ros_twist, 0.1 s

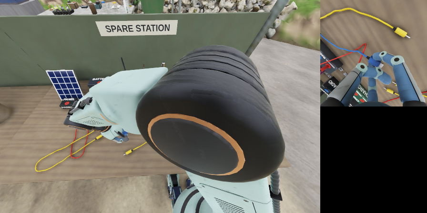R 274 375 60, 16 -22 -96, -37 89 -26, 21, tips 0 29 102, 12 -1 143, -15 2 145. Base. Head -3 54. Camera 57 206 581, 58 -3 -81, -5 -100 0

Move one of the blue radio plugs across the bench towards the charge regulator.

twist: {linear: {x: -0.017, y: 0.028, z: -0.128}, angular: {x: 0.00, y: 0.00, z: 0.00}}
gripper: {position: 0.007}
thumb: {thumb_x: 0.000, thumb_y: 0.000, thumb_z: 0.000}
index: {index_x: 0.000, index_y: 0.000, index_z: 0.000}
middle: {middle_x: 0.000, middle_y: 0.000, middle_z: 0.000}
cmd_vel: {linear: {x: 0.000, y: 0.000}, angular: {z: 0.00}}
head: {pan: 0.00, tilt: 0.00}
